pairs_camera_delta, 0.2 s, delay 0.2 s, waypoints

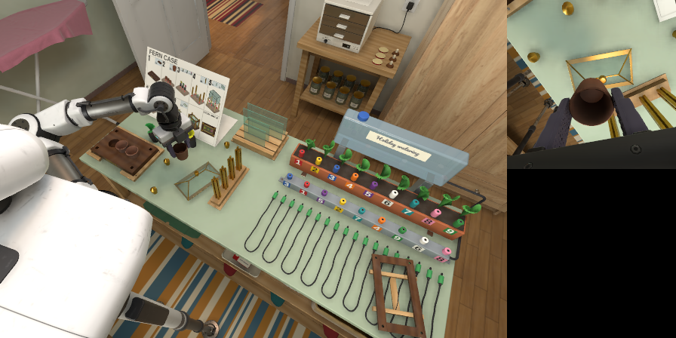R -251 -68 899, -1 56 83, 71 -58 40, 50. Base. Camera 916, 1 -56 -83

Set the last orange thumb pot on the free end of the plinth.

position x=-90 y=-28 z=+39 rotation rx=+0.1 ry=-1.5 rz=-1.4 grip=-4 | base forward=-1 left=+0 turn_left=+0.0
